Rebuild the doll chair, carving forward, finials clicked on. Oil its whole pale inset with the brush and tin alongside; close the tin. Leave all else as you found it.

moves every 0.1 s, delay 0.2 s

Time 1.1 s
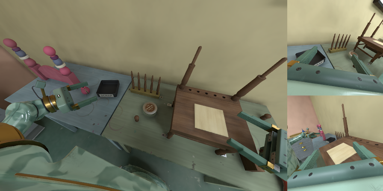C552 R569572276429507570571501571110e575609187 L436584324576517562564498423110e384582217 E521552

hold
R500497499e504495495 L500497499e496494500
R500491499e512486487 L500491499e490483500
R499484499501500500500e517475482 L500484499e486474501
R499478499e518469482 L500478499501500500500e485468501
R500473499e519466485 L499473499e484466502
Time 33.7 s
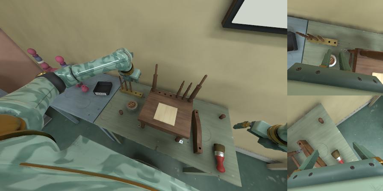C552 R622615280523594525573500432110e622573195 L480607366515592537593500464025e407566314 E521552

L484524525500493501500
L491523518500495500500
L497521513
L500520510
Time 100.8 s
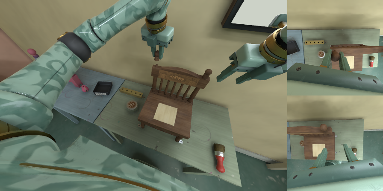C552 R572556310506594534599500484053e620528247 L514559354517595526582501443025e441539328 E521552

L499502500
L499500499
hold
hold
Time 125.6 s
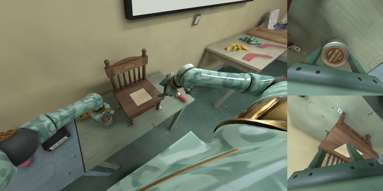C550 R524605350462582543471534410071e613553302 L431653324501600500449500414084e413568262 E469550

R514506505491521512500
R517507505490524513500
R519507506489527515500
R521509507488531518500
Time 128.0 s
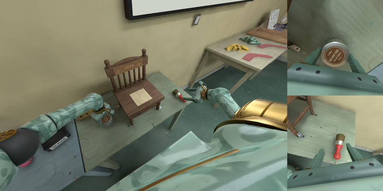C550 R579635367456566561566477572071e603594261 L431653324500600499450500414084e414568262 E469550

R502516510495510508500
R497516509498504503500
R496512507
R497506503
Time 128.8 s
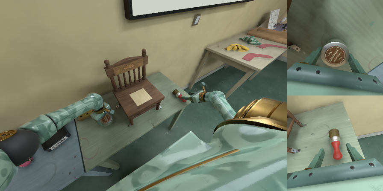C550 R581644372456564563582500557071e600597266 L431653324500600499450500414084e414568262 E469550

hold
R499501502
R499501503
hold
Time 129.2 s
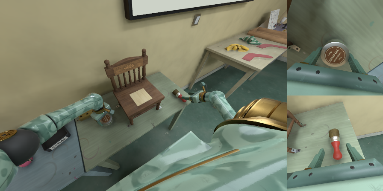C550 R581644372456564563582500557071e599597266 L431653324500600499450500414084e414568262 E469550

hold
hold
L500506498
L500501499e499497501
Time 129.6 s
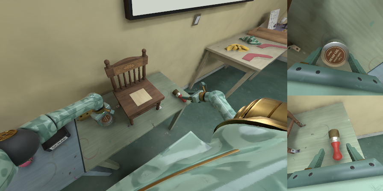C550 R581644372456564563582500557071e599597266 L431653324500600499450499414083e413568262 E469550

R499500500 L500500499
L500499499500498500500
L501500499500492500500
L500500500500486500500
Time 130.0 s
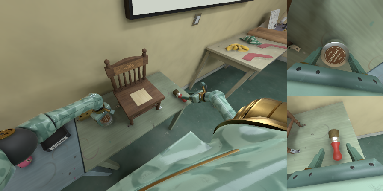C550 R581644372457564563582500557071e600597265 L431653324501600499450499413083e413567261 E469550

L500500500500483500500
L500500500500482501500
L500500499499482501500
L500500499499484500500
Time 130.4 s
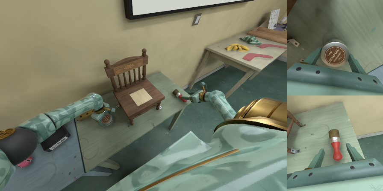C550 R581644372457564563582500557071e600597265 L431653324501600499469500405083e413566262 E469550

L500500500500490500500
L500499500
L500494499500499500500
L500488499
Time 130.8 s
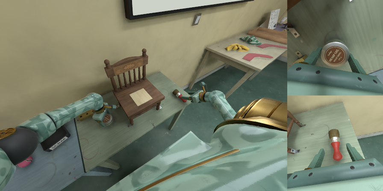C550 R581644372457564563582500557071e600597265 L431653324500600499487499401083e414566262 E469550

L498484500
L496483500
L490478501
L485472502e486480499
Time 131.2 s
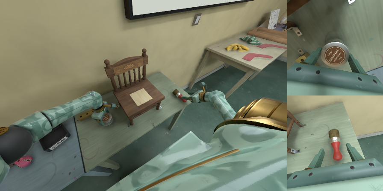C550 R581644372456564563582500557071e600597265 L431648324500600499488499401083e410563261 E469550

L485473501
L488479501
L493488501
hold
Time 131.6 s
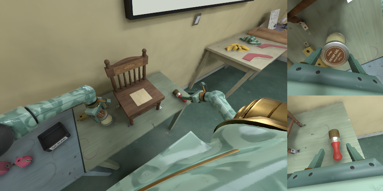C550 R581644372456564563582500557071e600597266 L425637324500600499488499401083e404555261 E469550

hold
hold
hold
hold
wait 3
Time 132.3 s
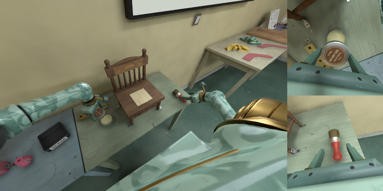C550 R581644372457564563582500557071e600597265 L424635325501600499488499401083e404555261 E469550

R496506506 L496493497500499500500
R491512511500501500500 L491485495500498500500
R488516514 L485475492500496500500
R488518515500501500500 L480467489500495500500
R490518515 L477461486499494500500
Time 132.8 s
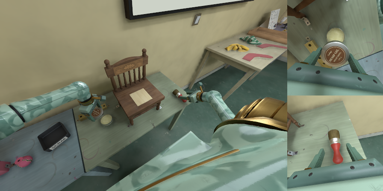C550 R578649376457564563583500556071e596599270 L421629323500600499491499400083e399551258 E469550

R490517514 L475459486499493500500
R491515512 L474458486499493500500
R493513510 L475458486499494500500
R496508506 L475458486499494500500
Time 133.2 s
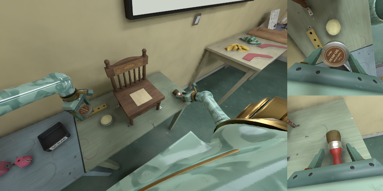C550 R574656382457564564583500556071e590601277 L411612317500600499500499400083e389540251 E469550

R499502502500500500460 L475458486500494500500
R501499499500500500460 L474457486500493500500
R501499499500500500460 L475458486499493500500
R500500499500500500460 L476460487499494500500
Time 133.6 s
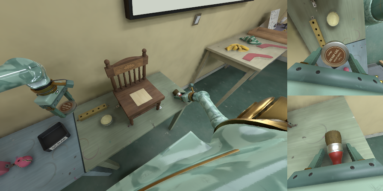C550 R573658384457564564583500556045e588602280 L400594311501600500510500400083e382529242 E469550

R500500500500500500490 L478463488499495500500
R500500500500500499490 L482471490499495500500
R500500500500500500490 L488480493
L494490497500499500500
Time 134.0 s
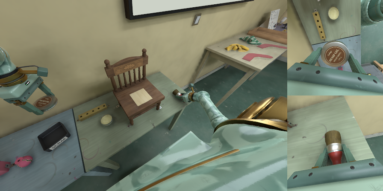C550 R573658384457564564583500556044e588602280 L391579306501600499518499402083e380521235 E469550

L498496499
hold
hold
hold
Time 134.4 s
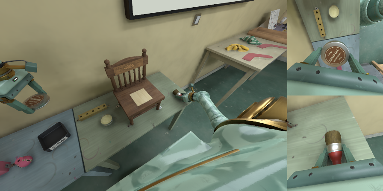C550 R573658384457564564583500556044e588602280 L389576305501600499519499402083e379520234 E469550

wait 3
R501500499
hold
R501500499
hold
hold
R500489500
R498477499500499499500e508497493
R492464497503495495500
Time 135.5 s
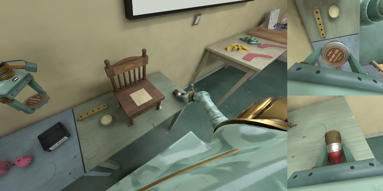C550 R573658383457564564583500556044e589601279 L389576305501600499519499402083e379520234 E469550

R485456493507491490500
R477452490509487485500
R471453488510484483500
R467456486511482483500 L500500500
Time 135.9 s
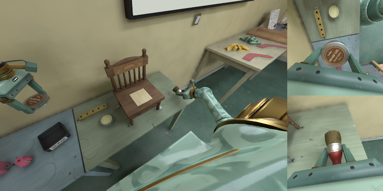C550 R569642382459565564577488563044e596598273 L389576305501600499519499402083e379520234 E469550

R465459484511482483500
R462461483510483483500
R460463482510483482500
R459465481509483483500
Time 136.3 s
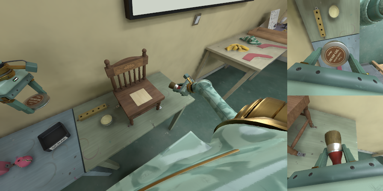C550 R555624375460566564553460575044e601595272 L389577305501600499519499402083e379520234 E469550

R458468480509483483500
R456471479509483483500e490503518
R455473479509484484500e479512519
R454475479509484484500e470516521
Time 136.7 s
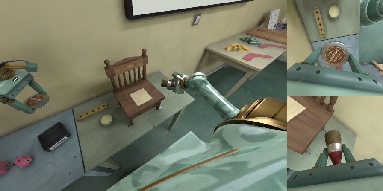C550 R537610367462567564520439577044e600593278 L389577305501600499519499402083e379520234 E469550

R453478478509483483500e463517522
R452480477509483483500e457517523
R451483477509483483500e449518520
R450486477508483483500e448513520
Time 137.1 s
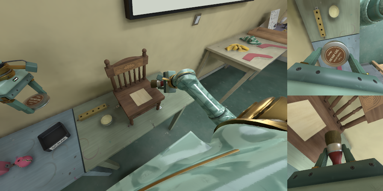C550 R517600358464568564486429568044e585600288 L389577305501600499519499402083e379520234 E469550

R450488477508483483500e445510516
R450492477508483483500e444509509
R449496477508482483500e448505508
R449500477509482482500e455499510
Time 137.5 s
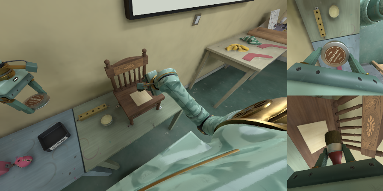C550 R496595348466569564452429552044e562606294 L389577305501600499519499402083e379520234 E469550

R449504477509482482500e460496510
R449509478508481482500e464493510
R450513478508480482500e468490511
R452518480508480482500e472488511
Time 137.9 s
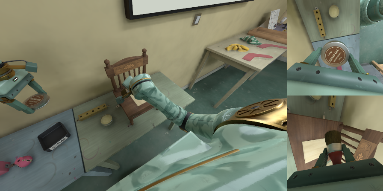C550 R474595339468570564423441526044e544604298 L390576305501600499519499402083e379520234 E469550

R453523481507481482500e473486512
R456530483507481482500
R459535485507480482500
R462539487507480482500
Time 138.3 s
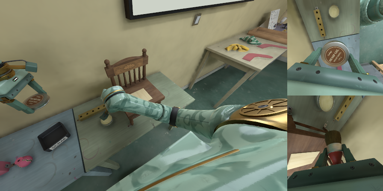C550 R453604331471571564407465496044e531598303 L389576305501600499519499402083e379520234 E469550

R467541490506482483500e477485508
R474538493504485486500e481487505
R482532495503489490500e486491502
R490525497501493495500
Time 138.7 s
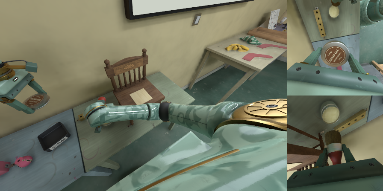C550 R437620326473572564405492468044e521592305 L390576305501600499519499402083e379520234 E469550

R496521498500497498500
R500519499
R501517499
R501510500
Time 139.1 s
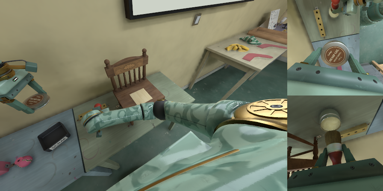C550 R433631325473572563408500460044e519592305 L390576305501600499519499402083e379520234 E469550

hold
hold
hold
hold
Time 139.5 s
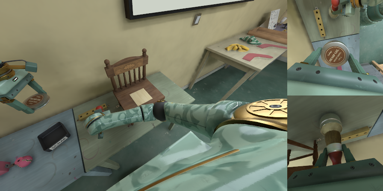C550 R433634325473573563408500460044e519592304 L390576305501600499519499402083e379520234 E469550

R500500500
R500503501
R500504501
R500505502
R500505502
R500504501
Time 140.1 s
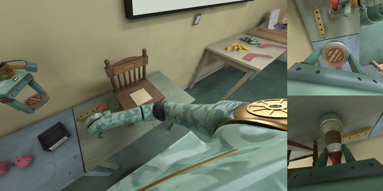C550 R433636326473573563408500460044e519592304 L390576305501600499519499402083e379520234 E469550

R500504501
R500505501
R501505500
R501505499
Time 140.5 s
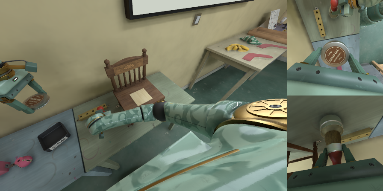C550 R433638327473573563408500460044e519592304 L390576305501600499519499402083e379520234 E469550

R501505499
R500505500
R500505500
R500505499
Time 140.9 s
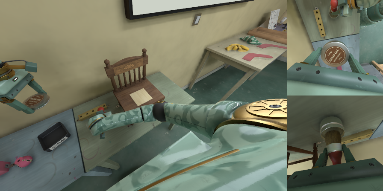C550 R433641327473573563408500461044e519593303 L389576305501600499519499402083e379520234 E469550

R500505499e499498502
R500505500e499497502
R500499500500500500500
hold
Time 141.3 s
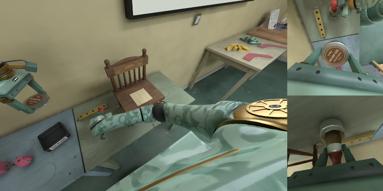C550 R433643327473572563408500461044e518592304 L389576305501600499519499402083e379520234 E469550

hold
hold
hold
hold
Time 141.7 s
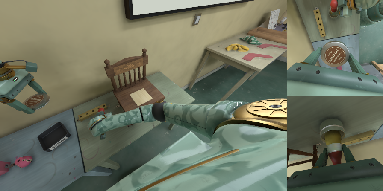C550 R433643327473572563408500461044e518592304 L389577305501600499519499402083e379520234 E469550

R501498500
R501489500
R501479499500499500500
R502469498499496499500
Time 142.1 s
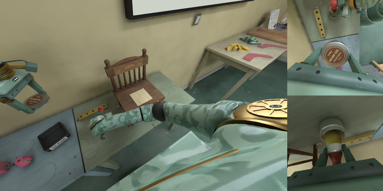C550 R433641327473572563408500460044e519592304 L390577305501600499519499402083e379520234 E469550

R504463498498491498500
R509457498497486497500e517489522
R515455499496483497500e522485526
R521456501496481497500e528483527
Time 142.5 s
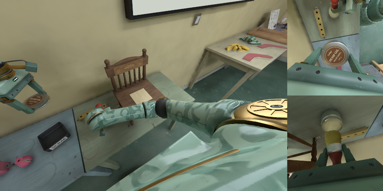C550 R435626326467575557414501449044e524590310 L390577305501600499519499402083e379520234 E469550

R525458503497481497500e533482527
R530462505498481498500e538480526
R533466507498480499500
R537470509499480500500
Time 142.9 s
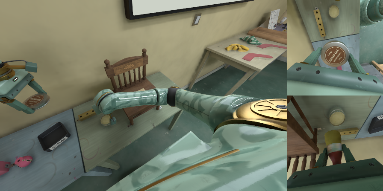C550 R445608327456579543431501427044e538582321 L390576305501600499519499402083e379520234 E469550

R540475510500481501500
R542481512500481502500
R543487513500480503500
R544494514500480504500
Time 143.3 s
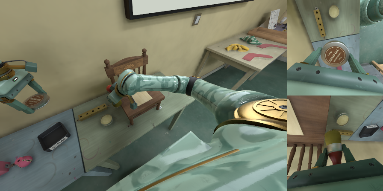C550 R462598331444578528455500411044e561573327 L389576305501600499519499402083e379520234 E469550

R543500515501481504500
R537505514502485505500
R529509512502488504500
R518511507502492502500
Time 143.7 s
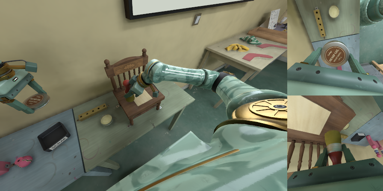C550 R479597337434574513480499402044e586566322 L389576305501600499519499402083e379520234 E469550

R509512503501497501500
R503513501
R501512500500500500500
R500507499
